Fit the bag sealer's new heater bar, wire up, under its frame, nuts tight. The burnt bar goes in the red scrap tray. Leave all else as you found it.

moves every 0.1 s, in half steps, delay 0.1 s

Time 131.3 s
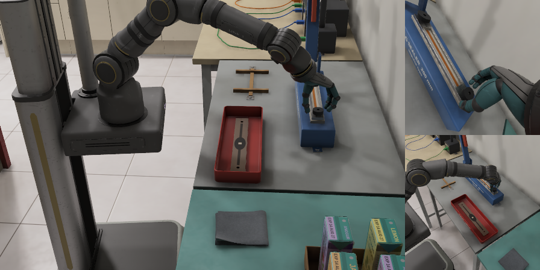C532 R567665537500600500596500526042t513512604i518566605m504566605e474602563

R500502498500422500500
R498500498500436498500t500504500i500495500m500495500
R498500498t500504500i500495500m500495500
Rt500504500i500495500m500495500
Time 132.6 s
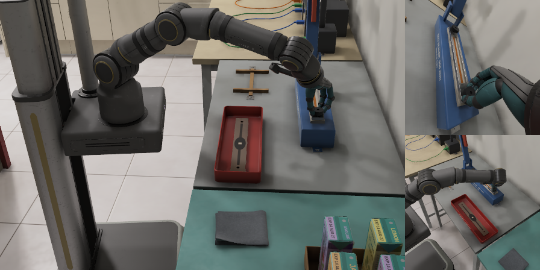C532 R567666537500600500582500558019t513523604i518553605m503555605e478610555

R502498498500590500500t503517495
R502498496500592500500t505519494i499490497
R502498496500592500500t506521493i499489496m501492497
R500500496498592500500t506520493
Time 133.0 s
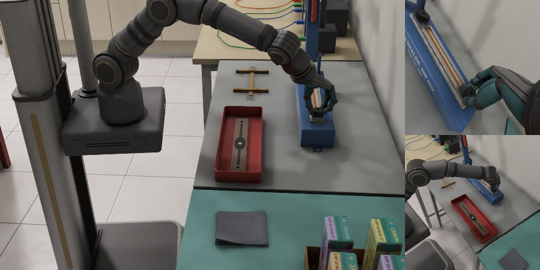C532 R567666538500600500599500515019t510523604i518552605m503556605e473601564

R500498496498582500500t507519494i499490496
R500498496498564500500
R500498494500546500500
R498498494500536500500
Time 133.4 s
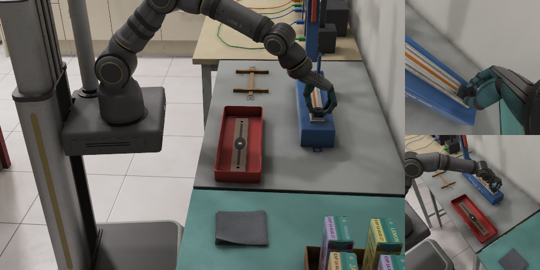C532 R567666538500600500595500470018t509523604i518552604m504557605e473599575

R498498494500532500500t509518494i499491497
R500500498500494500500
hold
Rt511518494
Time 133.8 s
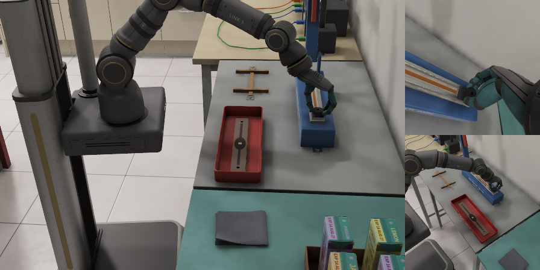C532 R568666538500600501590500456018t509523604i519551604m504557605e474599579

hold
hold
R498498496t505511497i499495498m499495498
R496496494500492502500t500502500i500499500m500499500
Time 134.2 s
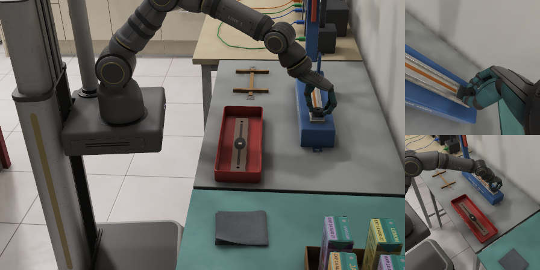C532 R568666538501600501593500463018t511523604i519552604m504556605e473599576

R496498494500460502500t499499500i500501500m500501500
R496498494500422502500t500499500i500501500m501501500
R496498494500392500500t500498500i500502500m500502500
R498498496500376500500t500497500i500502500m500503500
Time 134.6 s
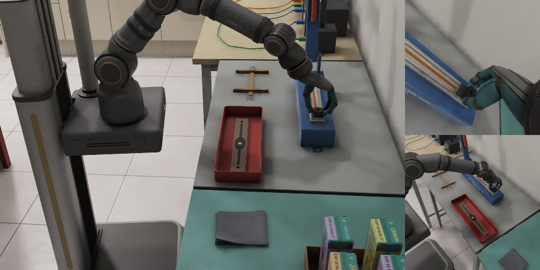C532 R567666538499600500599501485023t511521604i519555605m504558605e473599572

R500496498502372498500t500495500i499505500m500504500
R500498500502376498500t502503500i498501500m499497500
R498498498504408498500t502505500m499495500
Ri499500500
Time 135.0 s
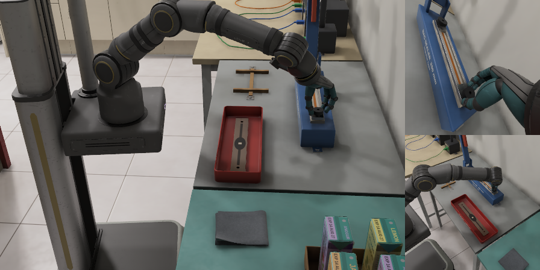C532 R567665537499600499586501550027t512520604i518558605m504559605e476607557

R498500500t500499500i500501500m500495500
Rt499500500i500499500m500499500
Rt500508499i500494499m500497499
Rt501515496i500490498m500496498
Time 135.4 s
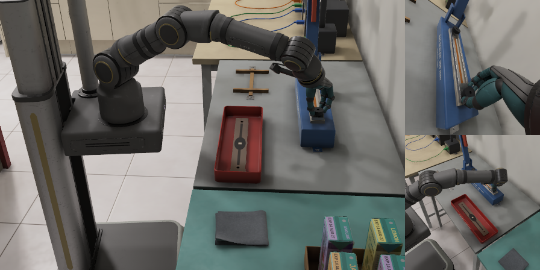C532 R567665537499600500578500563024t513521604i518558605m503556606e479613553

Rt501509498i500495499m500497499
R500500500t501510498i500496499m500496499
Rt501513496i500494498m501495498
hold
R500500500500514500500t501514496i499492498m500494498
R500500500500540500500
R500500500500566500500
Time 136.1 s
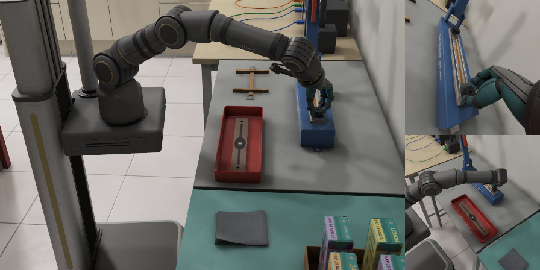C532 R567666537499600500579500562020t513523604i518555605m504556605e479613553

R502500500500584500500t501515496m501493498
R502500498500590500500t503517495i500491497m501492497
R502500498498592500500t506520494i499491497m500491497
R502500496498582500500t509521493m500490496
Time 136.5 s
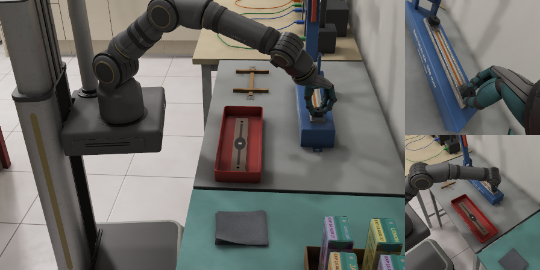C532 R567665538499600501596500527020t507523604i518553605m504557606e474603560

R502498494498564498500t512521493
R502498494500548498500t514520494
R500500498500482500500
Rt513520494i499489497
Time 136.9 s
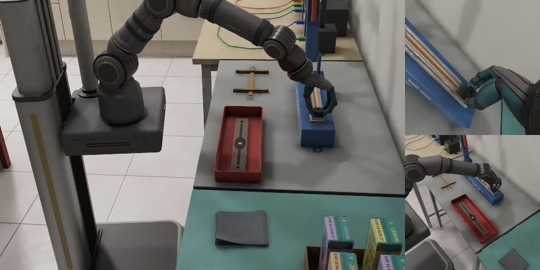C532 R567666537500600500599500489018t506524603i518554605m504555605e472599568

hold
hold
Rt512520493i498487496m500492497
R500500506t506510498i499493498m500496499
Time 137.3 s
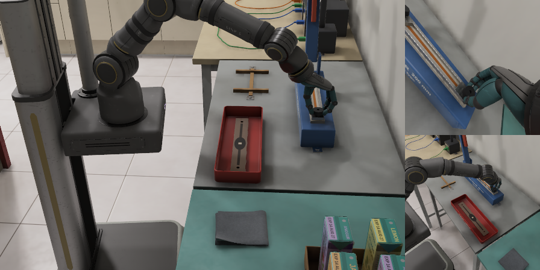C532 R567665537500600500600500503019t509524604i519555605m504555605e472600565

Rt499500500i501500500m501500500
R500498506t500499500i501501500m500501500
Rt501499500i500502500m500502500
Rt502498500i500502500m500502500
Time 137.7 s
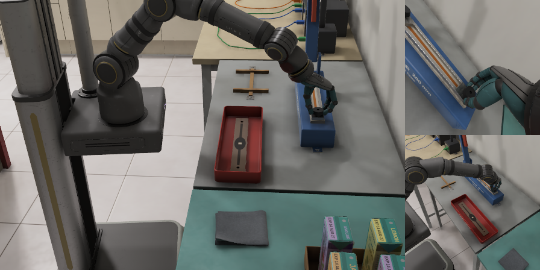C532 R567665537500600500600500503022t508522604i519557605m504557606e472600565

Rt501498500i500503500m500502500
R500498500t503492500i500507500m500507499
R500496500t503493500i499506500m500508499
R500482498500502500500t503496500i499503500m500504500
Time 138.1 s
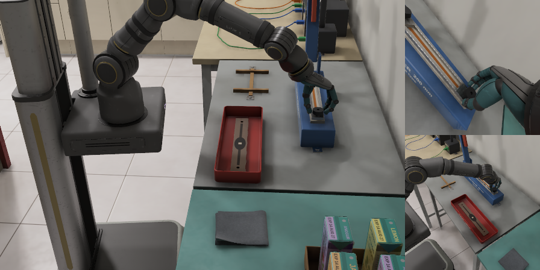C532 R567665538500600500600500503032t510517604i519562605m503562605e472600565

R498458500500506500500t502496500i499504500m500504500
R486432501500508500500t501496500i500505500m500503500
R466410504500510500500t501495500i500506500m500505500
R438406508500510500500
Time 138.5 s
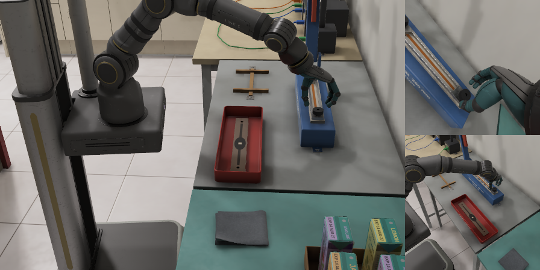C532 R566659538500600500600500500043t512512604i518567605m503567605e471598566

R412412509500510500500t500495500i500505500m500505500
R397428512500510500500
R395444512500510500500t500494500i500505500m500505500
R404458510500510500500
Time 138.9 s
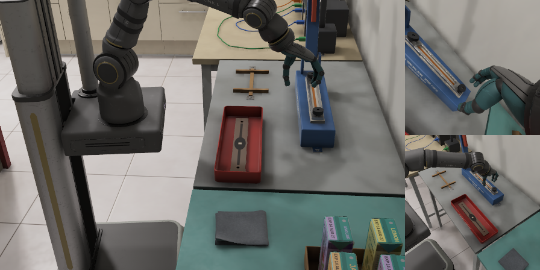C532 R555646539500600500600500495052t512507604i518572605m503572605e459590571

R422468509500510502500
R444478505500508502500
hold
R488494501
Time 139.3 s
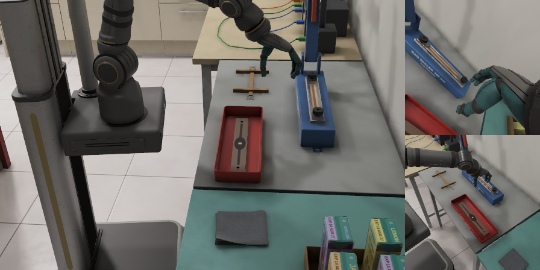C532 R540640541500600500599500489059t513503604i518575605m503575605e445585576

hold
hold
hold
hold
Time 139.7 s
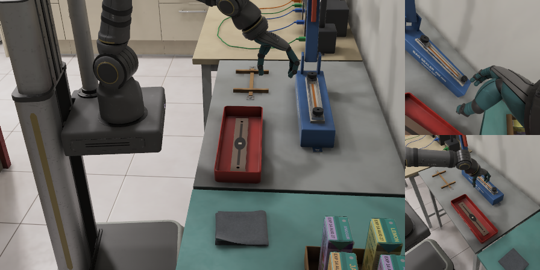C532 R540640541500600500599500489059t513503604i518575605m503575605e444585576

hold
hold
hold
hold
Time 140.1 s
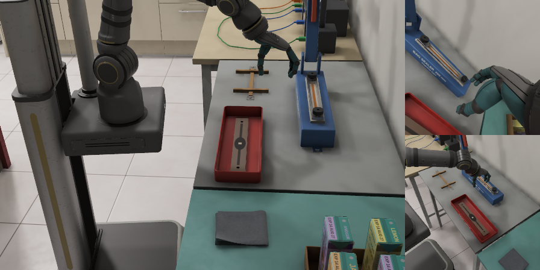C532 R540640541500600500599500489059t513503604i518575605m503575605e444585576

hold
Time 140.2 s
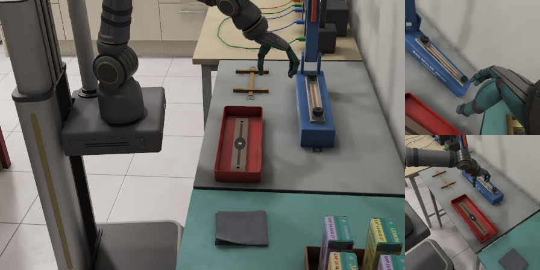C532 R540640541500600500599500489059t513503604i518575605m503575605e444585576

hold
R500500500
done
